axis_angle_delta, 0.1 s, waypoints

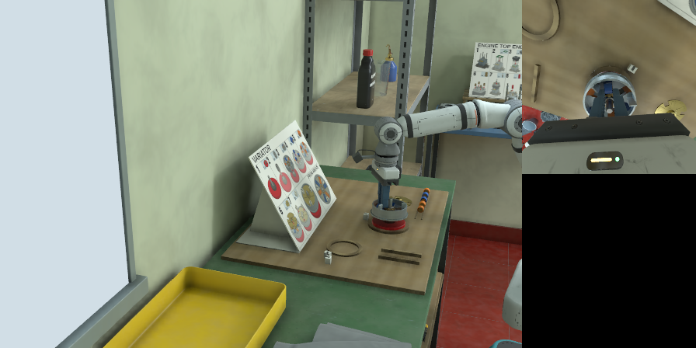R 532 288 91, 0 0 -100, 64 -77 0, 14. Base. Camera -25 1949 799, 48 -81 -34, -86 -51 0

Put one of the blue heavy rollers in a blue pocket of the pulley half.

position: 0.0 0.0 -0.5; rotation: 0.15 -0.91 -0.38 0.8; gripper: 1.1
base: 0.0 0.0 0.0
